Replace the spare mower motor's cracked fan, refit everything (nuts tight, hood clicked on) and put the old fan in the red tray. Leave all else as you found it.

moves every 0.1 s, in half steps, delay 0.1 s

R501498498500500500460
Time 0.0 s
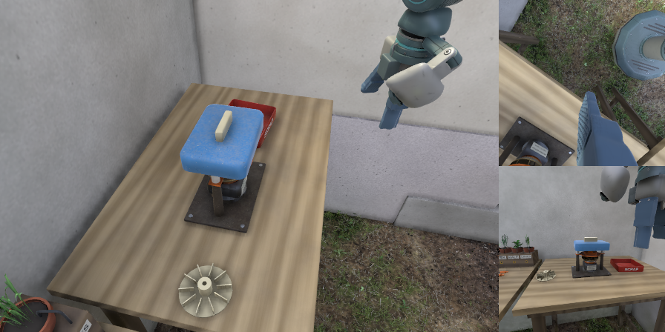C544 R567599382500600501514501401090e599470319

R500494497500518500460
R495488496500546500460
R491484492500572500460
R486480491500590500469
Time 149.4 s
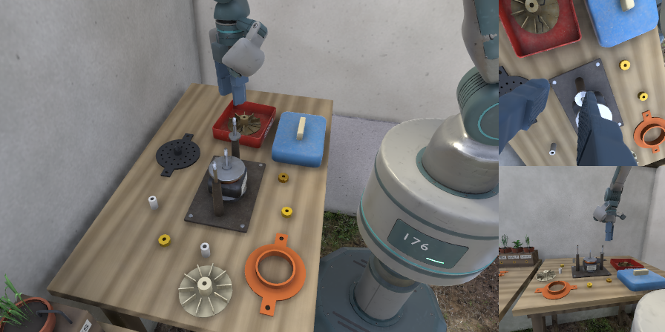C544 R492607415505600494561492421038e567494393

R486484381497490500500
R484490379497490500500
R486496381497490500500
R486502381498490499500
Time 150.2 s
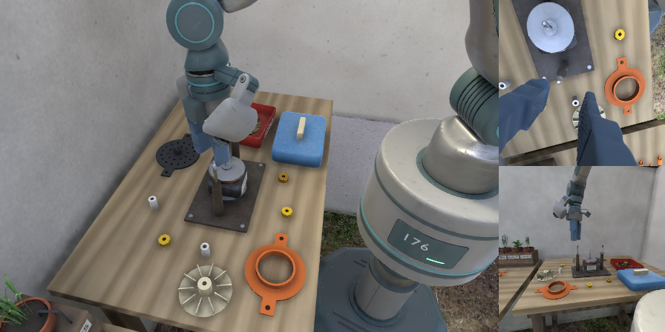C544 R485605362507600495572492432038e564494373

R485540388499490502500
R486550391497490500500
R487562399497490500500
R487576407499492502500
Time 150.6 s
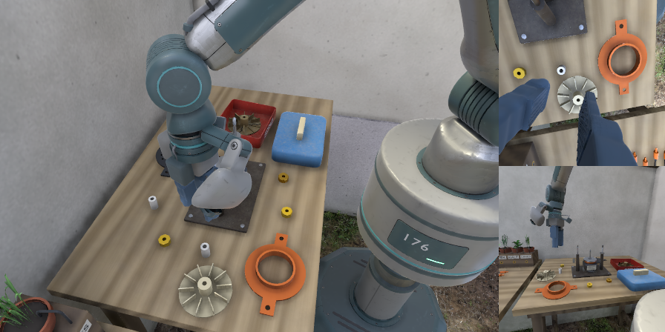C544 R481616335507600496578491438038e556501362

R491588426499494502500
R494596447
R497586469496498502500
R499566489
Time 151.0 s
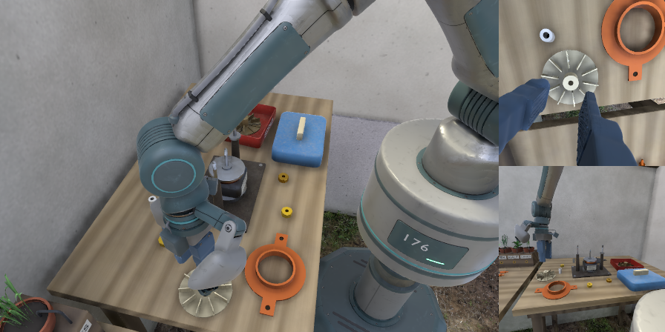C544 R479635320508600496580491441038e546511351

R501538498
R502514501
hold
hold
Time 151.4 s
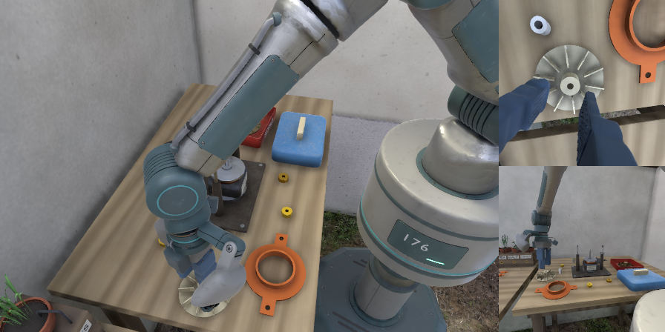C544 R479642319507600495581491442038e543516349

hold
hold
R503498503
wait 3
R506510505
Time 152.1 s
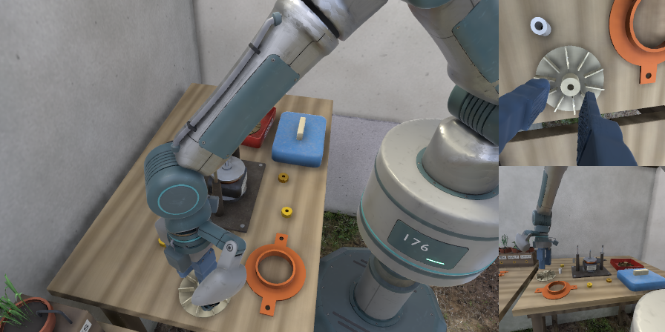C544 R479642320507600495581491442038e543516350

R509522508
R508528506
R506526505
R505522504
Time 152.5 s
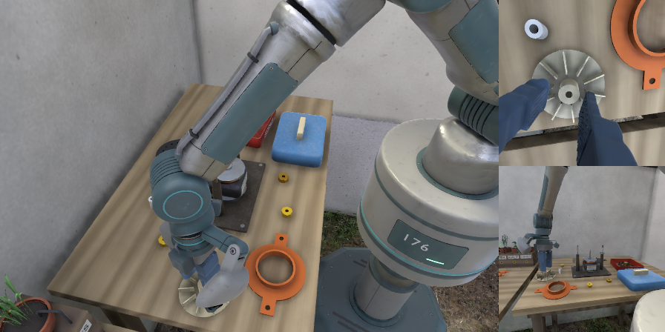C544 R480646321507600495581491442038e541517349

R503514503
R500510503
R500506503
hold
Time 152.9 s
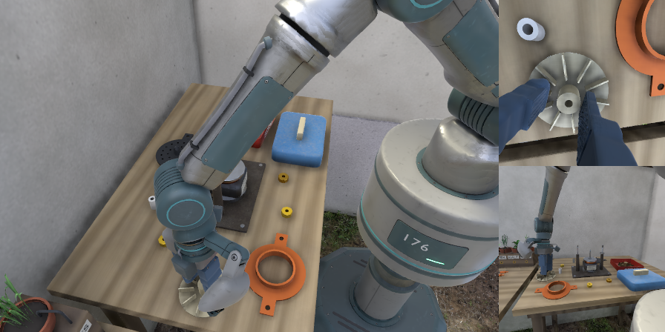C544 R480650321507600495581491442038e540520349

hold
R502496501
hold
R502498501500500500462
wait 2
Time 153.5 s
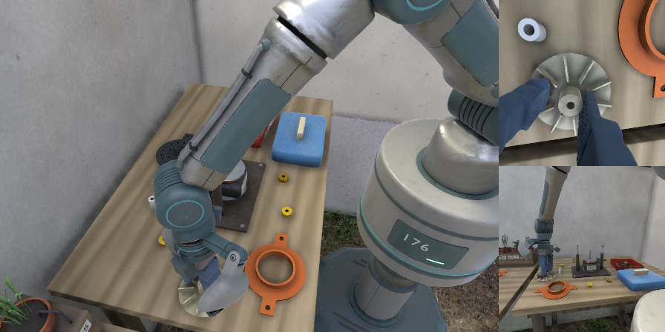C544 R479651321507600495581491442038e539520349

R503496500
hold
hold
R502494501
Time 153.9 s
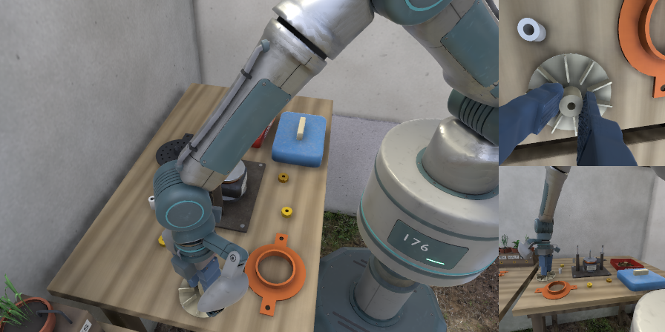C544 R479651321507600495581491442023e539520349

R502476501
R503454503
R506426512
R506402521500498500500
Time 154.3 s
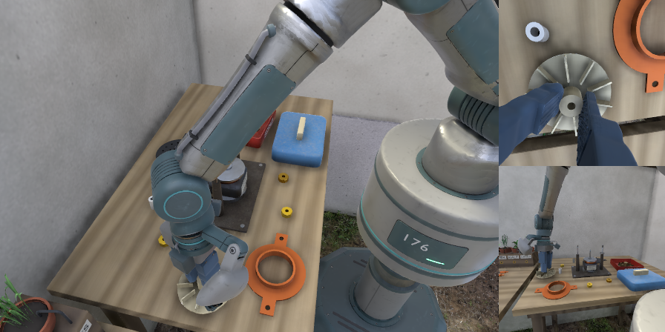C544 R479647321507600494581491442023e541517350

R506390533500496500500
R508392545501496498500
R510398557501494498500
R513402567500494500500
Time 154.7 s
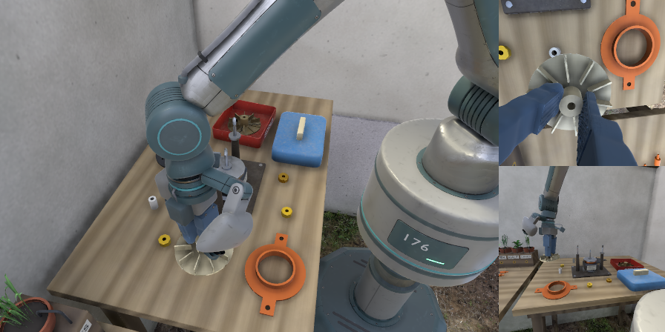C544 R481622330507600495582491444023e551506357

R514410578500494500500
R515420587501492498500
R514432594501492498500
R513442601503492500500
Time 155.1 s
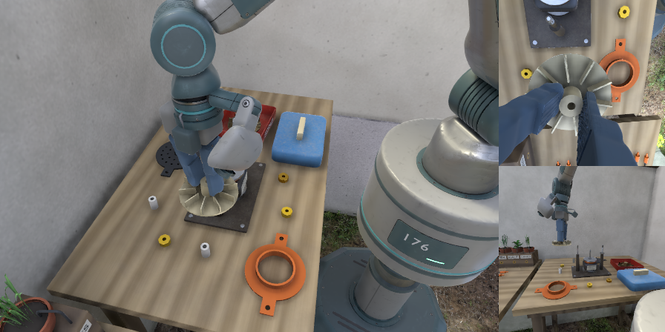C544 R483604347507600495585491448023e561497366

R516456608503490500500
R519474613501490498500
R517502612500490500500
R515528605502490501500
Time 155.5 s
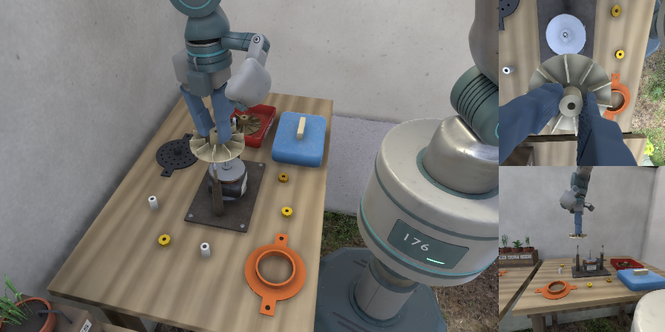C544 R486596371508600495589491454023e568492375

R511556581
R510574554503496500500
R506568528
R504546511
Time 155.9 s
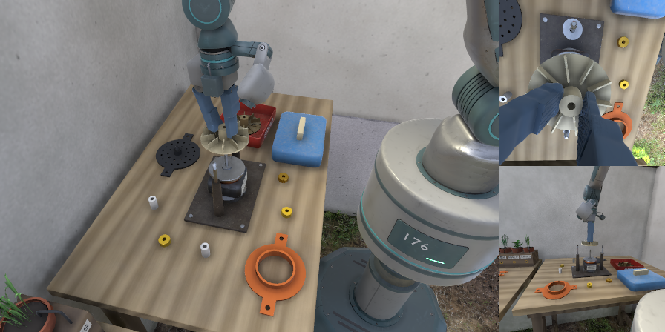C544 R488609387508600496591491459023e565494382

R503520503
hold
hold
R502506501
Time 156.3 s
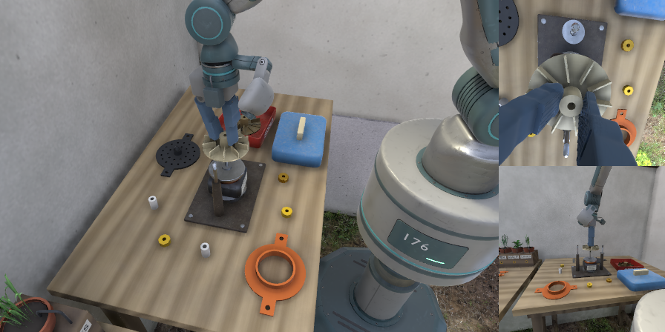C544 R488614387508600497591491459023e562495382

R502518501
R502526501
R503532500
R503542500
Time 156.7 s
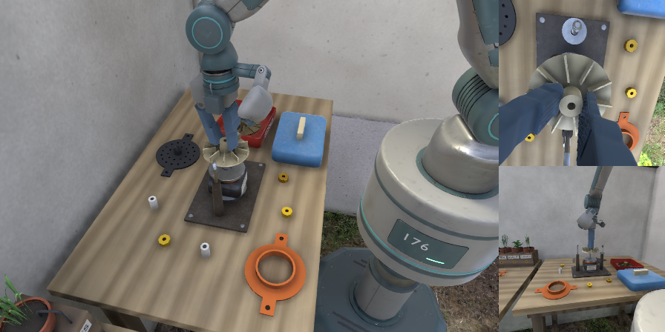C544 R488619387508600497591491459023e560497383

R503548500
R502540501
R503524500
R504510501
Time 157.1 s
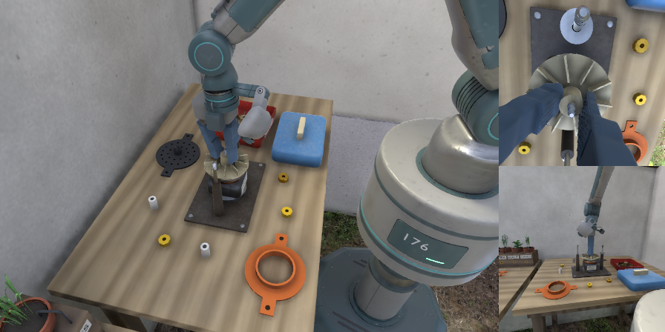C544 R488628387508600497591491459023e555500383

hold
hold
R503500500500500500518
hold
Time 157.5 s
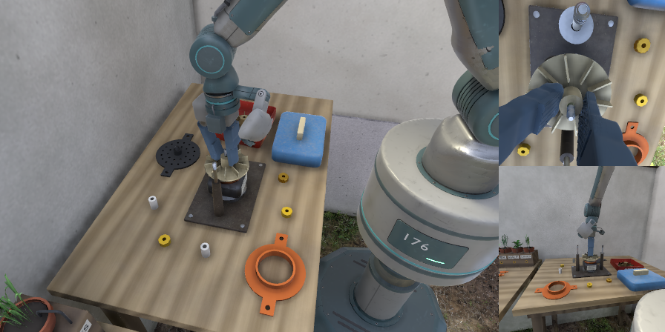C544 R488629387508600497591491459023e554501383

hold
R502498501
R502498501
R506496499
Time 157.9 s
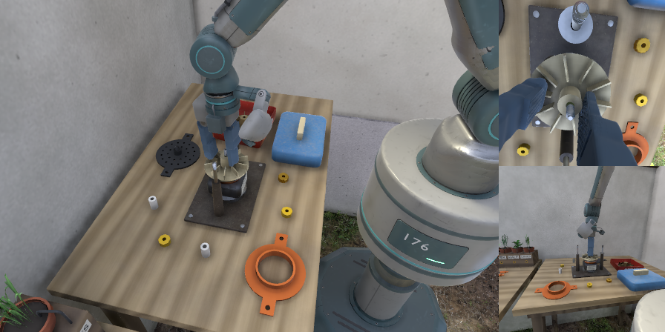C544 R488629387508600497591492459041e554501383

R508484499
R506468499
R502454501
R502448501
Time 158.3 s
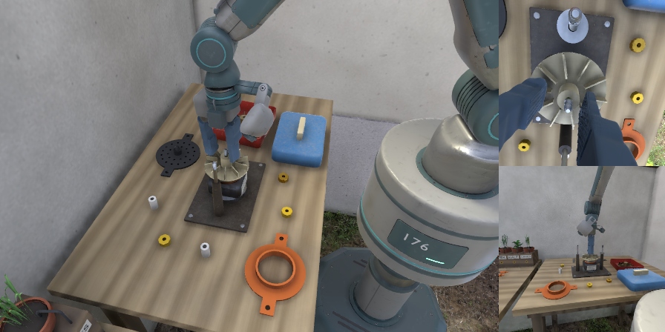C544 R489626387508600497591492459041e556499383

R505454509500498500500
R509470520500494503500
R513484544501486506500
R520494570504480508500
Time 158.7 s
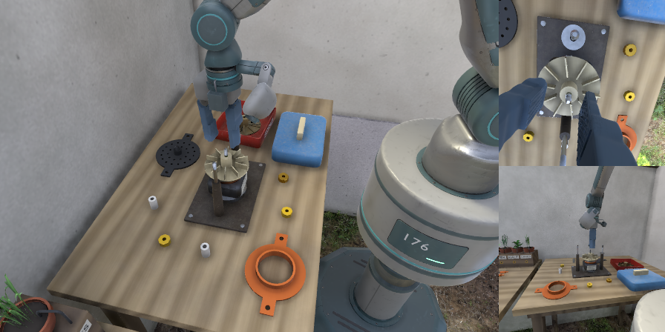C544 R489617390506600497592493462041e562496383

R522498577504478508500
R521502566504482508500
R513514544502488507500
R506526521
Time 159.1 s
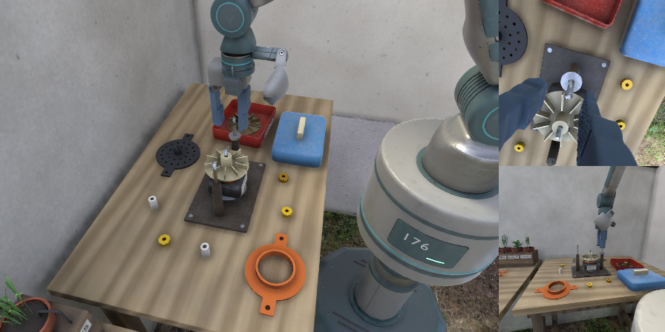C544 R493617405500600500597499475041e566494388

R503534505500498500500
R503540500
R503536500
R504524501
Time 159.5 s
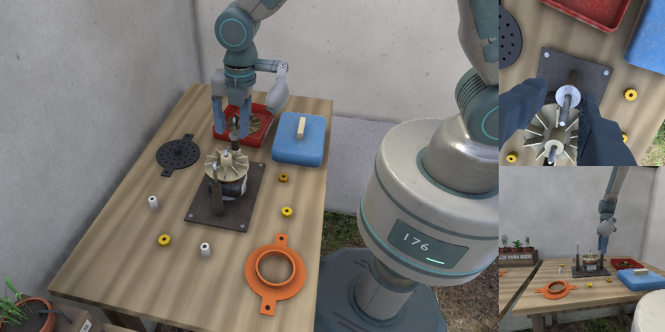C544 R494625406500600499597500477041e563496390

R502514501502500501500
R499508502
R499504502
hold
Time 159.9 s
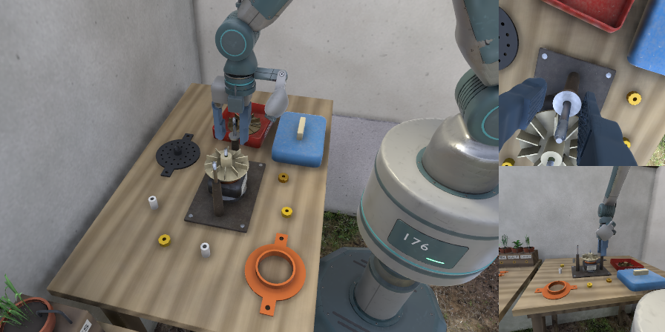C544 R493629406500600500597500477041e560497391

hold
hold
R503498500500500500460
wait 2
R502496501
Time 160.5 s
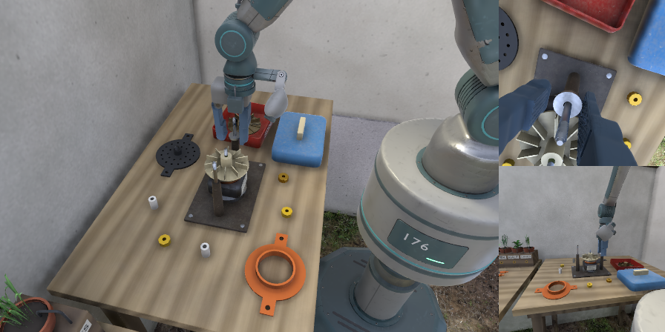C544 R493629407500600500597500477029e560498391

hold
hold
R503486500
R503466500
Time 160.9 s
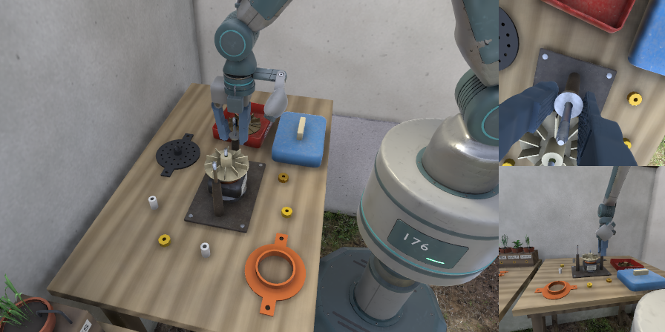C544 R493629407500600500597500477028e560498391

R503448500
R504434501
R503432500
R503436500
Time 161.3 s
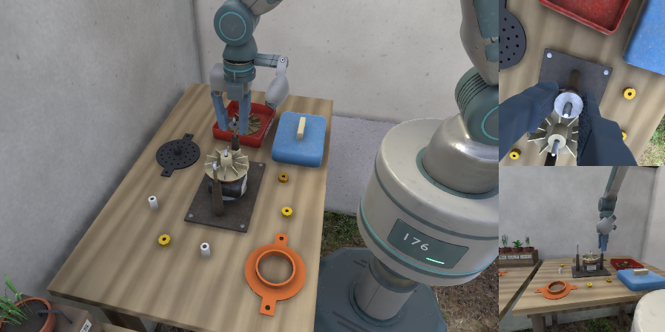C544 R493622407500600500597500477028e565494389

R498454483
R493478458
R484506433
R481534418
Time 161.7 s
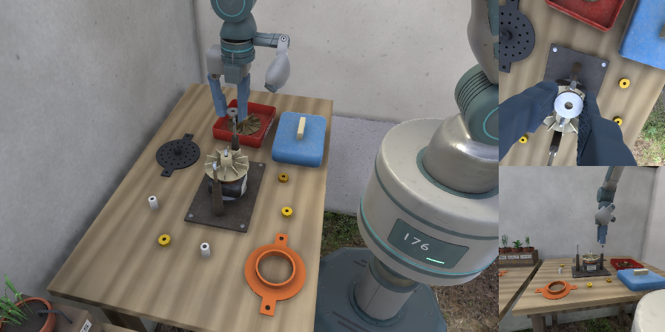C544 R493610404500600500597500477028e570492386

R485548429
R494546459
R499530486
R503512497
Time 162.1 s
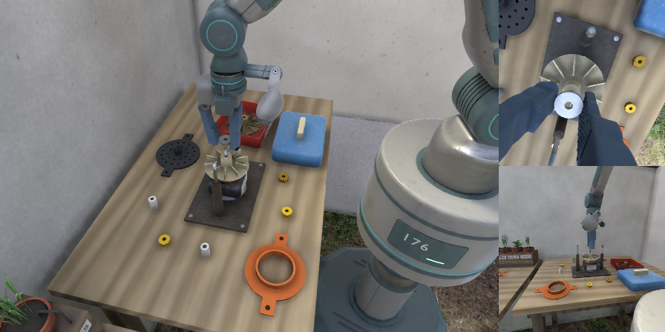C544 R489619388500600501597500477028e563495382

hold
hold
hold
R502506501
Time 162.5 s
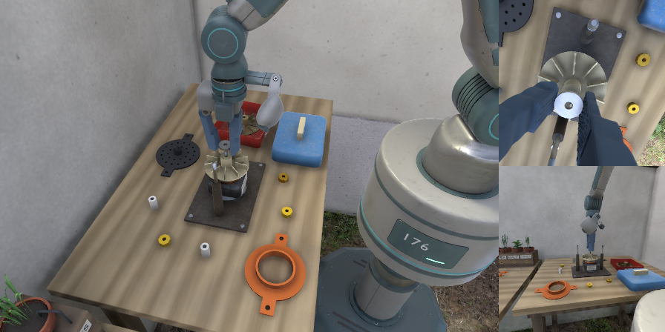C544 R489621388500600500597500477028e562495382

R502516501
R503522503
R503524503
R503522500
